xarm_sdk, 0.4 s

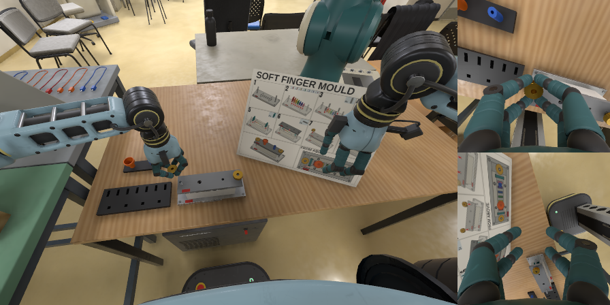R 327 -285 206, 0 0 -100, -95 32 0, 36, tips 19 -26 131, 19 26 131, -19 26 131, -19 -26 131. L 425 119 100, 1 0 -100, 28 -96 0, 1, tips 19 8 130, 19 -9 130, -19 -9 130, -19 9 130. Base. Camera 127 -10 543, 60 -8 -79, -13 -99 0
right.set_servo_cartesian([326.9, -284.7, 206.4, -179.9, 0.0, -108.9])
right.set_gripper_position(273)
right.move_thumb(18.7, -26.1, 131.0)
right.move_index(18.6, 26.0, 130.9)
right.move_middle(-18.6, 26.4, 131.3)
right.move_ring(-18.6, -26.3, 130.8)
left.set_servo_cartesian([424.9, 118.9, 100.1, 179.9, -0.5, 16.1])
left.set_gripper_position(9)
left.move_thumb(19.3, 7.9, 130.0)
left.move_index(18.6, -9.4, 129.8)
left.move_middle(-18.6, -8.6, 130.3)
left.move_ring(-18.6, 8.7, 129.8)
base.move(0.0, 0.0, 0.0)

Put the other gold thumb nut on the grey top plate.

right.set_servo_cartesian([327.0, -284.8, 206.7, -179.9, 0.0, -108.9])
right.set_gripper_position(275)
right.move_index(18.6, 26.4, 130.8)
right.move_middle(-18.6, 26.4, 131.2)
right.move_ring(-18.6, -26.3, 130.7)
left.set_servo_cartesian([391.0, 99.7, 100.8, 180.1, -0.1, 0.0])
left.set_gripper_position(0)
left.move_thumb(18.7, 4.8, 128.5)
left.move_index(18.6, -4.2, 127.5)
left.move_middle(-18.6, -3.1, 128.2)
left.move_ring(-18.6, 3.5, 127.8)
base.move(0.0, 0.1, 0.0)
